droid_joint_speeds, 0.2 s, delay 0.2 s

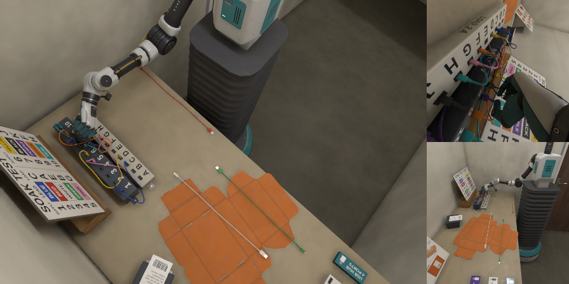R joints 22 12 76 54 -39 -120, 659 -260 933, 87 -24 -44, 26 96 0, 1, tips 17 35 106, 18 59 108, 6 43 74, -10 40 66, -21 39 60. Torso joints 458. Base. Camera 799 367 2041, -38 -16 -91, -60 79 11

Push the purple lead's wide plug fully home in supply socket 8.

[0.18, 0.00, -0.35, 0.18, 0.07, -0.25, 0.99, 0.000, 0.000, 0.000, 0.000, 0.000, 0.000, 0.000, 0.000, 0.000, 0.000, 0.000, 0.000, 0.000, 0.000, 0.000, 0.000, 0.000, 0.000, 0.00]
